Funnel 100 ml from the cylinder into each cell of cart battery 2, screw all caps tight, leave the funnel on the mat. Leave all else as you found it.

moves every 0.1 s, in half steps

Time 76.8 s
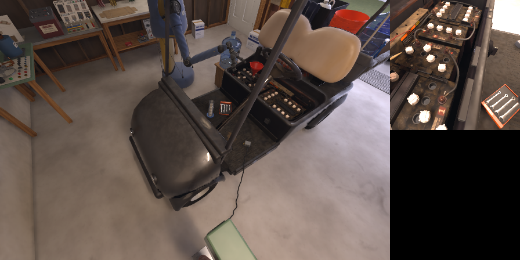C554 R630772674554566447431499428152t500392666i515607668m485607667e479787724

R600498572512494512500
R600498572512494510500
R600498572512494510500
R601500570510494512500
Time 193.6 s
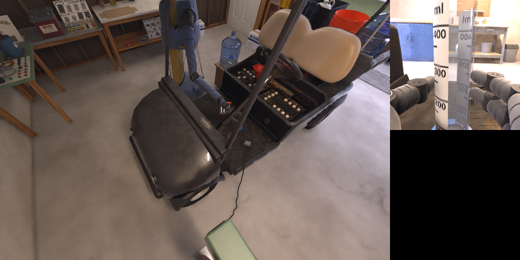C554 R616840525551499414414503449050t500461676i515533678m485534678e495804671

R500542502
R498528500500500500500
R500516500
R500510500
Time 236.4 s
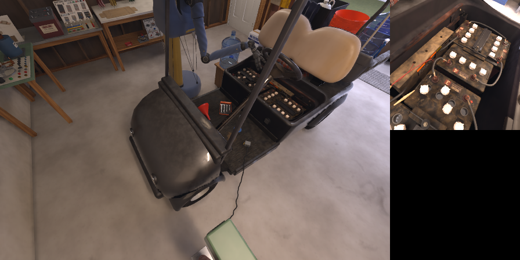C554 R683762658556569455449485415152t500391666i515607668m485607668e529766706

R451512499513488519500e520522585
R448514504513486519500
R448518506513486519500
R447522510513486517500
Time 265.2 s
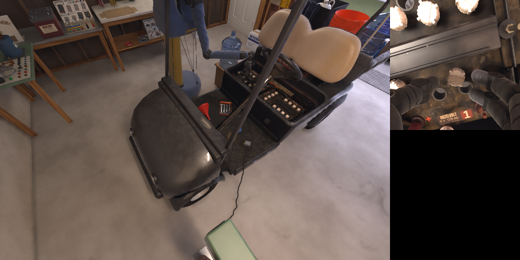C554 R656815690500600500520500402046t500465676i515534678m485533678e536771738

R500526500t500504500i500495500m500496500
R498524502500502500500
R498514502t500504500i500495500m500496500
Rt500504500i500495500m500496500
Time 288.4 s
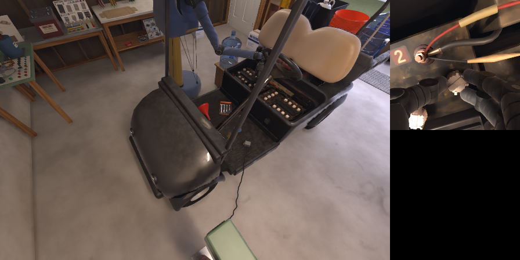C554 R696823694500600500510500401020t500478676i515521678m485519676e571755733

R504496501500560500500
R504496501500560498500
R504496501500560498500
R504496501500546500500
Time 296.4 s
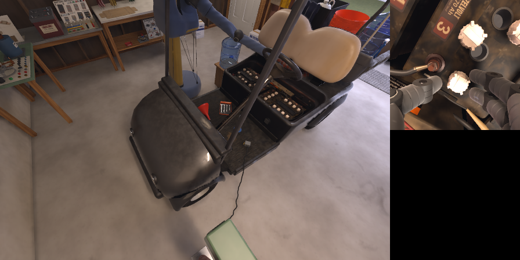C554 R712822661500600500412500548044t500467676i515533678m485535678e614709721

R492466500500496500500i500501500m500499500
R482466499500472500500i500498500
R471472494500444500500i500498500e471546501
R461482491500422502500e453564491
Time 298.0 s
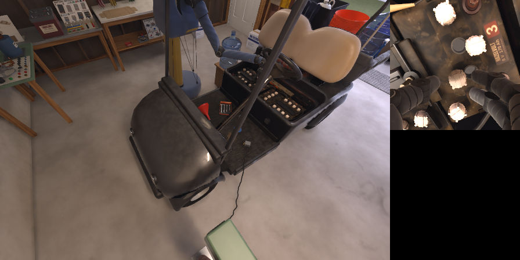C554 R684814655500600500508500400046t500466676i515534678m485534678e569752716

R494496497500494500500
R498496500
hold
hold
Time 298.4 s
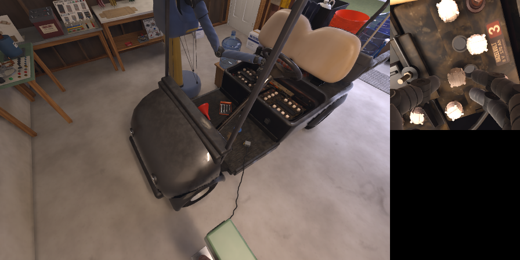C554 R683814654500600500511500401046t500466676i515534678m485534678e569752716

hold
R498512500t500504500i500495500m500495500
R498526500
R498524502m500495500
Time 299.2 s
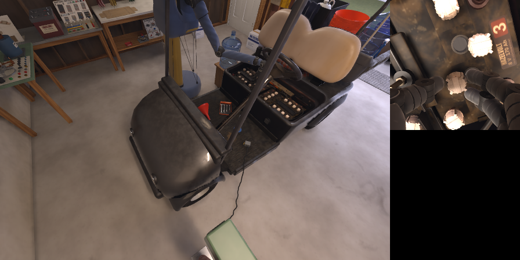C554 R683820654500600500511500401031t500472676i515526678m485525678e570752717

Ri500496500m500495500
Rt500504500i500496500m500495500
R498494500i500496500m500499500
R496482499500496500500t500499500i500496500
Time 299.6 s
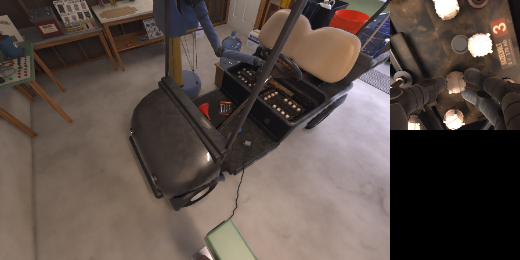C554 R683820654500600500511500401024t500475676i515522678m485522679e570752717

R494470497500486500500i500499500
R488472486500458500500t500509497i500494498m500491497
R481484474500428500500t500519494i500489496m500485495
R477488469500412500500t500523491i500485494m500483493
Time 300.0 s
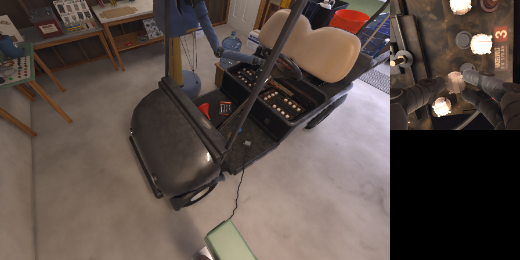C554 R681815651500600499542500409021t500477676i515520678m485521678e567753715

R475490469502408500500t500523490i500483493m500481493
R474494467502408500500t500525489i500481492m500479492
R474498467500408500500
R475500469500412500500
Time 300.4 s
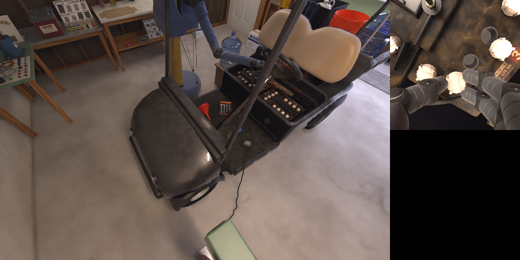C554 R676815644500600499591500460020t500478676i515520677m485521678e564754713

R479502472502422498500
R485508481502448498500
R491514492500474500500
R496510497
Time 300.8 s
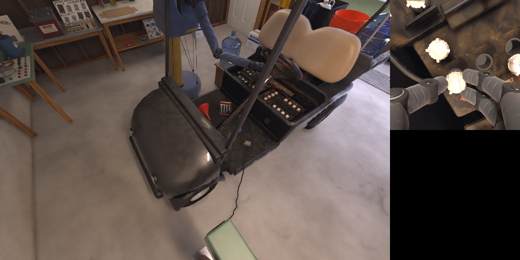C554 R672818639500600500600500501020t500478676i515520677m485521678e563754711

R498502500500498500500
hold
hold
R500500500
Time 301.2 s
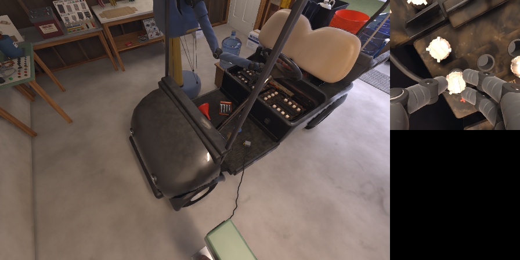C554 R672818639500600500600500502020t500478676i515520677m485520678e563754710

R500504500
R500508502
R498510502
R498512502
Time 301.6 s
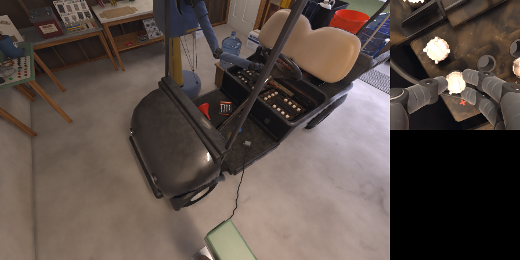C554 R673821639500600500600500502020t500478676i515520677m485520678e563754710

R498510500
hold
hold
Rt500513495i500491497m500489496
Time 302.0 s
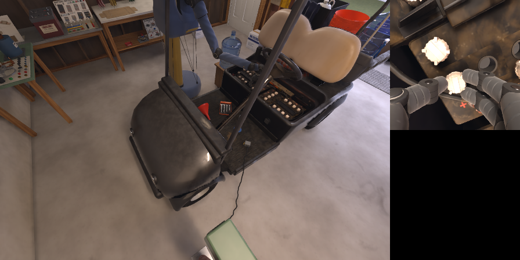C554 R673822639500600500600500502020t500478676i515520677m485520678e563754710

Rt500499500i500499500m500499500
Rt500498500i500501500m500501500
Rt500498500i500503500m500503500
Rt500497500i500504500m500504500
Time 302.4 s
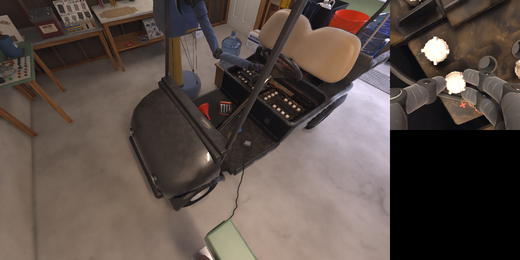C554 R673822639500600500600500502024t500475676i515521677m485522678e563754710

Rt500496500i500506500m500507500
R498496502t500495500i500507500
Rt500494501i500504501
Rt500495501
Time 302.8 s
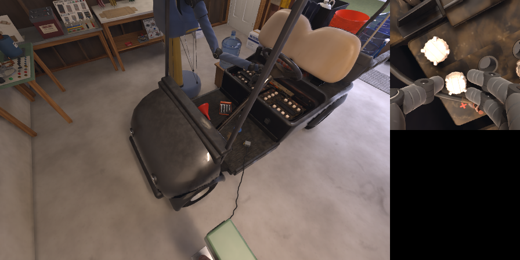C554 R673823639500600500600500502035t500471676i515528677m485528678e563754710

Rt500496501
R498496502498490500500t500496501
R499496508498470500500t500496501
R498494510500458500500
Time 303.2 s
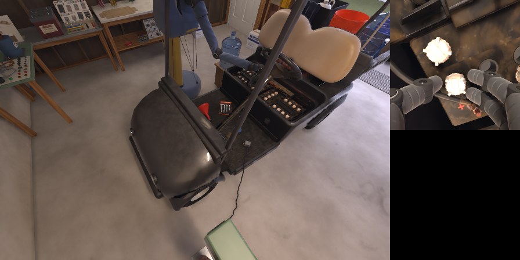C554 R673823640500600499599500512038t500468676i515528678m485529678e562754710

R498496510502454500500
R497496506500464500500
hold
Rt500500501
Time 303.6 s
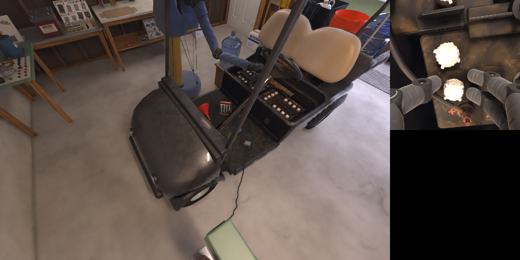C554 R672823642499600499594501535039t500467677i515528678m485529678e562754710

R501496496502498498500
hold
hold
Rt500506500i500495500m500492500
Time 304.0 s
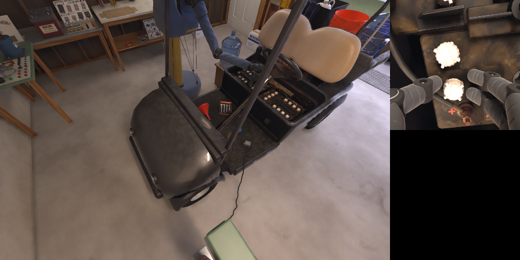C554 R672823642500600500594500535037t500469677i515528678m485529678e563754710

Rt500507499m500490500
Rt500507499i500495500m500495500
Rt500506500i500495500m500501500
R498494502t500505499i500497499m500496499
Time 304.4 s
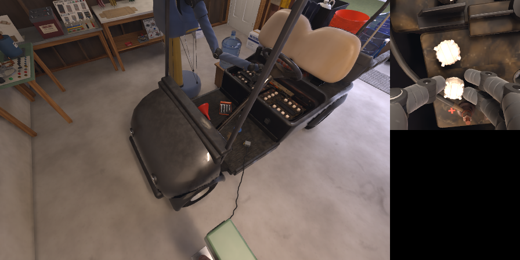C554 R673823642500600500593500536026t500474677i515523678m485524678e563754710

Rt500514495i500490497m500487496
Rt500520491i500486494m500481493
Rt500514494i500492497m500487496
Rt500514495m500486496
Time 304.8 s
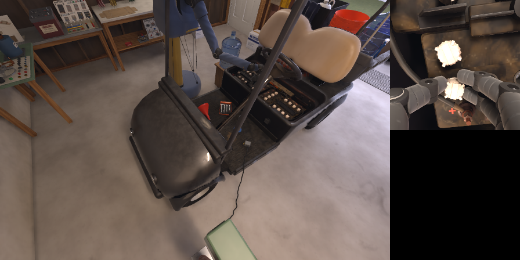C554 R672823642500600500593500536017t500477676i515511674m485523678e563754710

Rt500516494i500499500m500484495
R502494502498516500500t500518493i500497499m500482494
R504494503498542500500t500520492i500495499m500480494
R506494501500560500500t500522491i500495498m500479493
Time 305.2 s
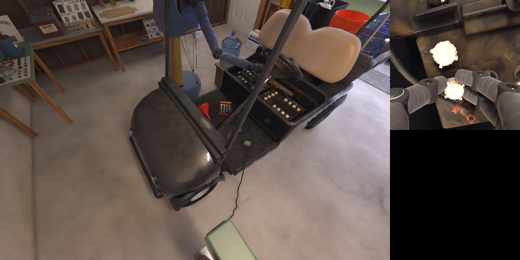C554 R673823642500600500598500521016t500477676i515509673m485523678e562754710

R508494501500568500500
R508494501500570500500t500520492i500499500m500480493
R506494499500568500500t500519492i500501500m500481493
R506494499498552500500t500518493i500502501m500482494
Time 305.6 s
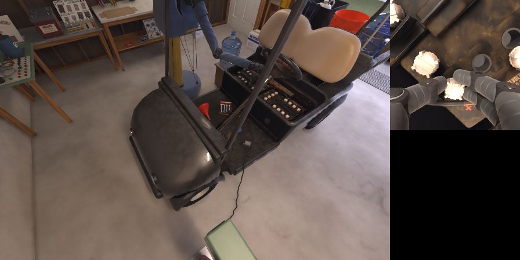C554 R674823642500600501595500470015t500477676i515507673m485523678e563754712

R504494501498524500500t500517494
Ri500502501m500484495
Rt500516494
Rm500485495
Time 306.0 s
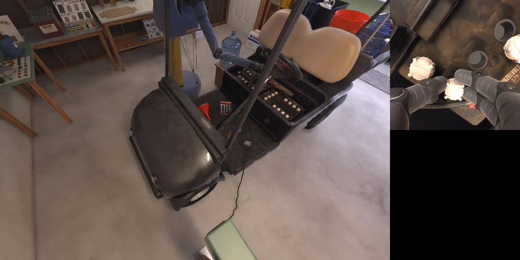C554 R674823642500600499592500462016t500477676i515509674m485522678e563754712

Rt500508497m500492497
Rt500501500i500499500m500499500
Rt500499500i500501500m500502500
R500494498t500498500i500503500m500503500
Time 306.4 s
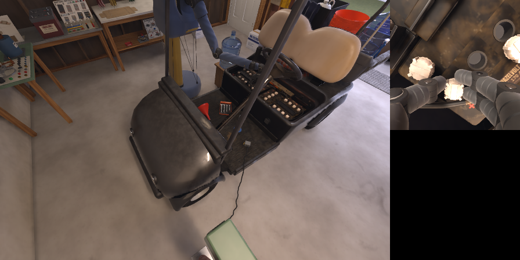C554 R674823642500600499592500461018t500475677i515509674m485522679e563754712

Rt500497499i500505500m500505499
Rt500494500i500512502m500508500
Rt500494500i500514503m500509500
Rt500498500i500513503m500510500
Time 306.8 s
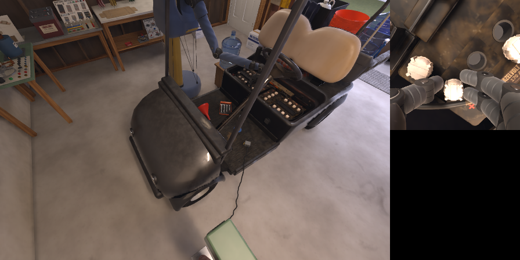C554 R675823642500600499592500461029t500470677i515519675m485524678e563754712

Ri500509503m500510500
Rm500511501
R496494497500486500500i500503501
R494496499500458500500m500509501
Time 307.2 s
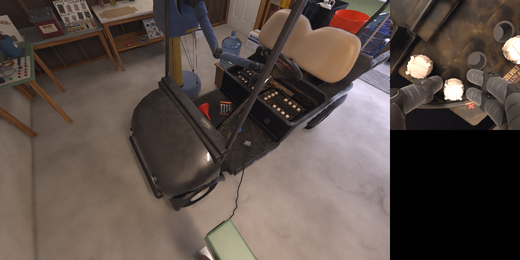C554 R674822642500600499594499465037t500470677i515527678m485531678e563754712

R494496501502440500500
R492496500502434500500m500498500
R492496500500434500500m500494500
R492496500500434500500m500493500
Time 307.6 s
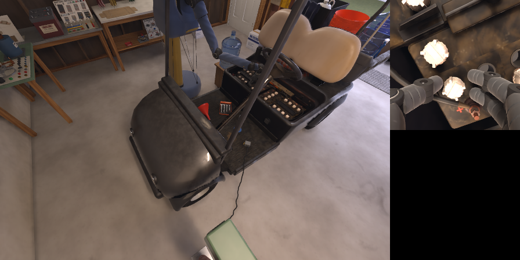C554 R673823642500600499599500513038t500470677i515528678m485533678e562754711

R494496499502448500500
R496496499502476500500
hold
hold
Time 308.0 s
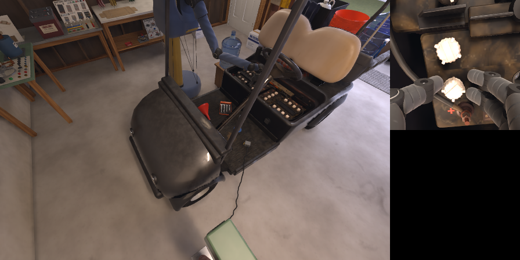C554 R673823642500600500593500537035t500470676i515528678m485529678e563754710

Rt500504500i500496500m500496500
Ri500495500m500495500
Rt500504500m500495500
Rt500504500i500495500m500495500
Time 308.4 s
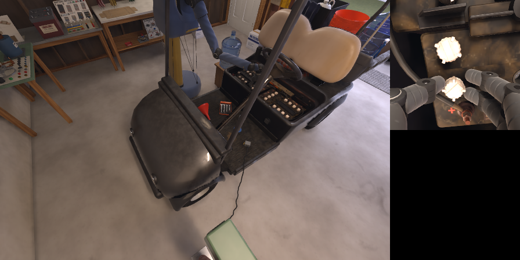C554 R673823642500600500593500536028t500474676i515524678m485525678e563754710

Rt500499500i500495500m500495500
Rt500503499i500498499m500497499
Rt500512496i500493498m500491497
Rt500517494i500491496m500489495
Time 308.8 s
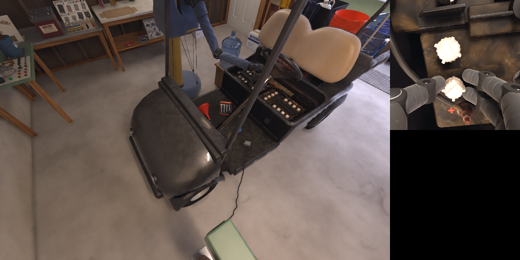C554 R673823642500600500593500536024t500475676i515520677m485523678e563754710

Rt500512496i500495498m500491497
Rt500513496i500496499m500488497
R500494502500506500500t500515495i500496499m500486496
R502494502500530500500t500518493i500494498m500483494
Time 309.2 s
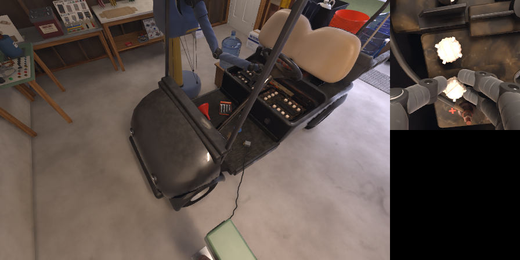C554 R672823642500600500594500534019t500477676i515513675m485524678e563754710

R506496501498554500500t500520492i500493497m500481493
R508494501498564500500t500521491i500494497m500479492
R508494501500568500500t500523490i500495498m500479492
R508494500500568498500i500496499m500478492
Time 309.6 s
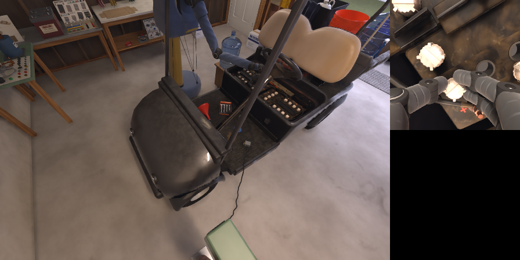C554 R673823642499600500599501489014t500478676i515506672m485523678e563754711

R506494499498564498500i500498500
R504494499498540500500t500522491i500500501
Rt500521492m500480494
Rt500519493i500501501m500481494
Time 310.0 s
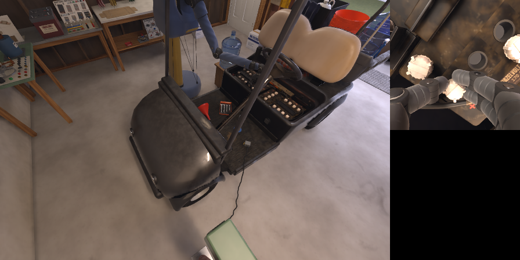C554 R674823642500600500592500461013t500478676i515505673m485523678e563754712

Rt500518493i500502500m500482494
Rt500513495m500487495
Rt500504499i500501500m500495499
Rt500499500m500501500
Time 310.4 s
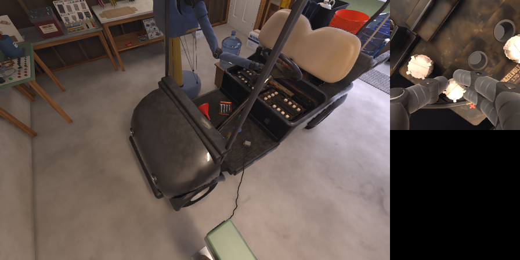C554 R674823642500600499592500461015t500478676i515507673m485523678e563754712

Rt500498500i500501500m500502500
Rt500498499i500503500m500504499
Rt500497500i500504501m500506500
Rt500494500i500515503m500509500
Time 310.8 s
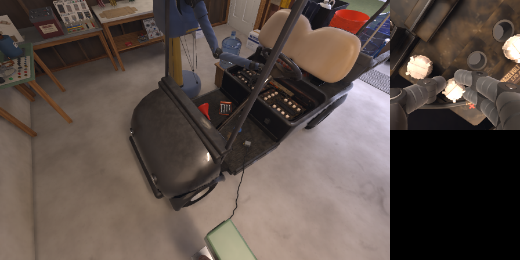C554 R675823642500600499592500461019t500474676i515509673m485523678e563754712

Ri500516504m500510500
Rt500497500i500515504m500511500
Ri500509502m500511500
R499496496500496500500i500505501m500510501
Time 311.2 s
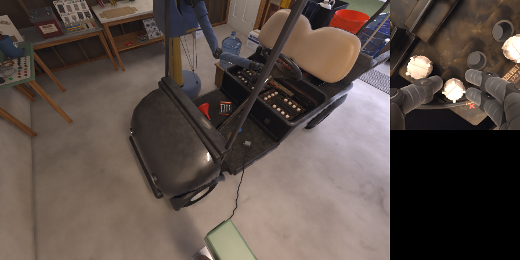C554 R675823642500600499592500460035t500470676i515525677m485528677e563754712

R496496497500464500500i500503501m500509501
R492496499502432500500
R490496500502418500500m500500501
R489496502500422500500m500494500
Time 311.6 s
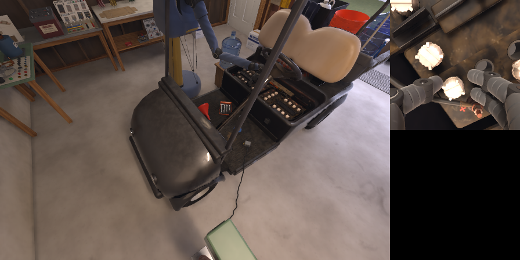C554 R673823642500600500600500503040t500470676i515528678m485536678e562754711

R494494501500452500500m500493500
hold
Rm500497500
hold
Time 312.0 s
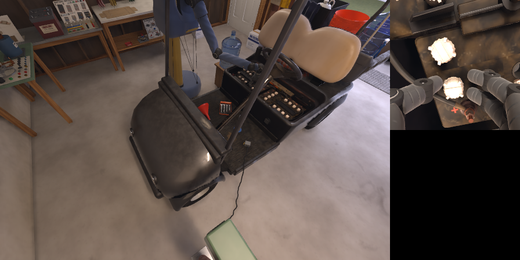C554 R673822642500600499597500525037t500470676i515528678m485529678e562754710

Rt500504500i500496500m500496500
Rt500510500i500495500m500495500
Rt500506500i500495500m500495500
Rt500499500i500495500m500495500
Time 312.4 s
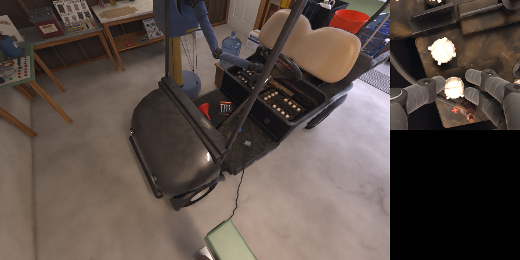C554 R673822642500600500597500524027t500475677i515524678m485525678e562754710

Rt500498500i500495500m500495500
Rt500506498i500497499m500497499
Rt500517495i500491497m500491497
Rt500519494i500491496m500490496
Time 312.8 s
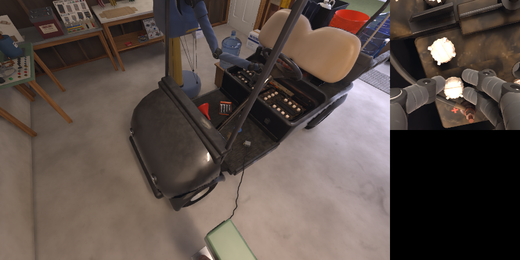C554 R673823642500600500597500524023t500475676i515519677m485523678e562754710

Rt500515495i500494498m500491497
Rt500516494i500496498m500487495
R502496500500504500500t500517493i500496498m500485494
R504496501500524500500t500519492i500495498m500483494
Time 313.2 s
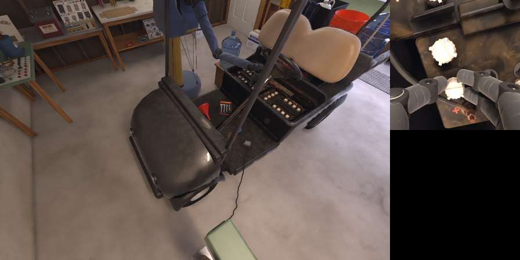C554 R673823642500600500597500523018t500477676i515511674m485524678e562754710

R506496501500546500500t500522491i500494498m500482494
R506496501500558498500t500525489i500494497m500479492
R506494501498556498500t500524489i500496498
R506494501498534500500t500525489i500496499m500477492
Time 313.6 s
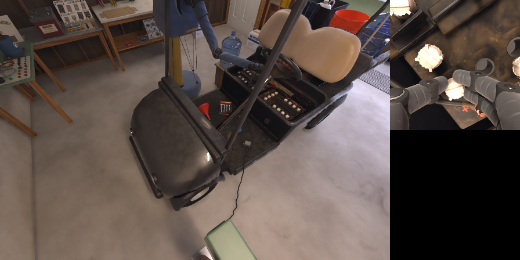C554 R673823642500600500599500485014t500478676i515505671m485524678e563755712

R504494501500514500500t500524490i500498500m500478492
Ri500500501
Rt500522491m500479493
Rt500516494m500484495
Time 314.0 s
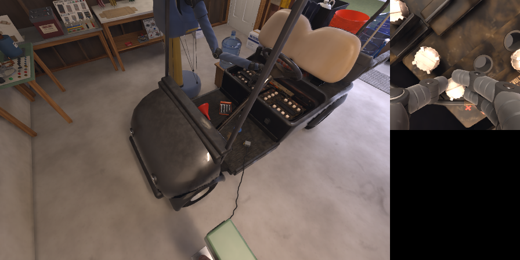C554 R673823642500600500598500480013t500478676i515505672m485524678e563754712

Rt500506498m500495499
Rt500499500m500501500
R504492501t500498500i500502500m500502500
R502492500t500498499i500504500m500504500
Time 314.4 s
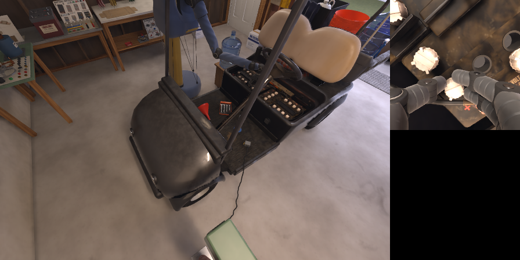C554 R674822642500600500598500480017t500475677i515505672m485525678e563754712

R500492502t500498499i500505500m500505500
R500492502t500490500i500521504m500510500
R498492500t500488500i500522505m500506500
R498490500t500493501i500520505
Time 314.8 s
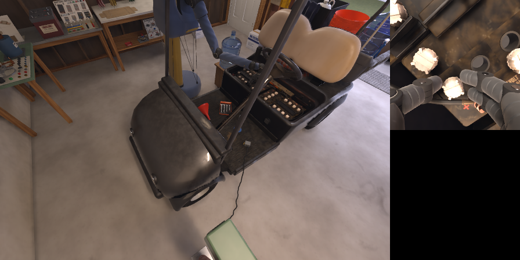C554 R674822642500600500598500479038t500466676i515521675m485533678e563754712

R500478502i500511503
R506466503500496500500i500506501
R533464508500482500500t500501500
R564470516500468500500i500502500
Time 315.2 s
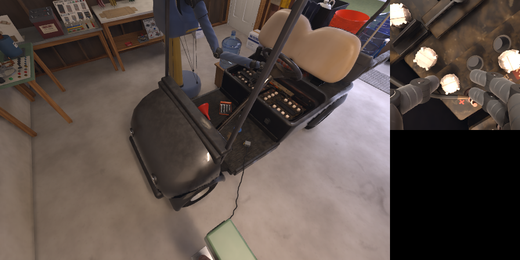C554 R678816643500600500599500485046t500464677i515532678m485533678e566753711

R584480520500460500500
R586490520500460500500
R568492517500466498500
R544492513500476498500
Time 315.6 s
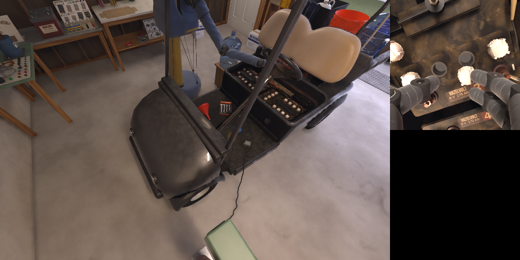C554 R695814646499600500599501514046t500465677i515533678m485533678e580741706

R521494508500488498500
hold
hold
hold
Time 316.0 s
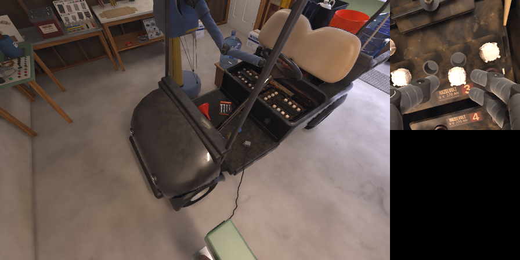C554 R698814647499600500598501519046t500465677i515533678m485533678e582739706

hold
hold
R500496502
hold
